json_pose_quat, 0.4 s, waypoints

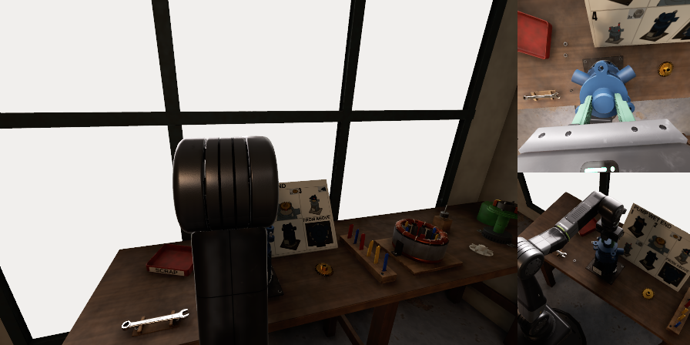R 509 -48 1007, 0 0 -100, 14 -99 0, 40. Base. Camera -76 -9 1350, 95 -9 -30, -10 -100 0
{"arm": {"position": [0.509, -0.048, 1.007], "rotation": [0.001, 0.997, 0.071, -0.001], "gripper": 0.040}, "base": [0.000, 0.000, 0.000]}

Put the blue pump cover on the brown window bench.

{"arm": {"position": [0.503, 0.024, 1.036], "rotation": [0.001, 0.997, 0.071, 0.000], "gripper": 0.030}}
